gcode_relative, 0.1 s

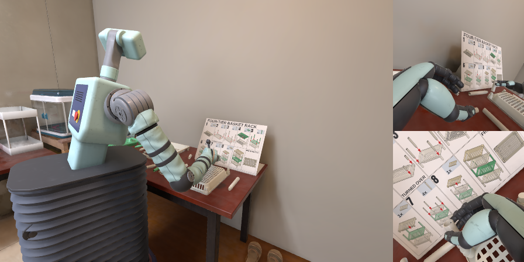R 625 -81 687, 27 92 -29, 86 -36 -36, 13, tips 14 24 104, 20 50 105, 5 50 105. L 427 213 756, 15 -91 -37, -99 -11 -13, 36, tips 13 -15 104, 18 -64 105, 3 -63 105. Base. Camera -140 -850 1109, 63 74 -24, 77 -64 2

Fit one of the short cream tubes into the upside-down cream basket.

T1 G91 G1 X-0.9 Y0.6 Z-1.3 A0.0 B0.0 C0.0 S0.0
T2 G91 G1 X0.0 Y0.0 Z0.0 A0.0 B0.0 C0.0 S35.9
